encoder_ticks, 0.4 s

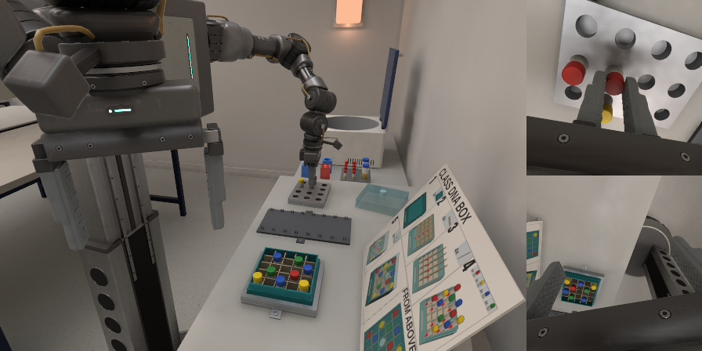R joints 145 59 -134 131 -77 23 -148, 380 -400 1241, 0 0 -100, -84 -55 0, 110. L joints 80 67 -122 112 -51 -18 -46, 351 452 916, 0 0 -100, 8 -100 0, 19. Torso joints 906. Base. Camera 567 -594 1391, -33 86 -39, 94 35 -3
3694,2716,527,3544,1170,2305,361,110,2953,2811,659,3320,1463,1840,1526,19,906,0,0,2048

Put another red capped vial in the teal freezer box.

3694,2716,527,3542,1170,2305,358,110,3039,2830,683,3406,1352,1861,1609,13,906,0,0,2048
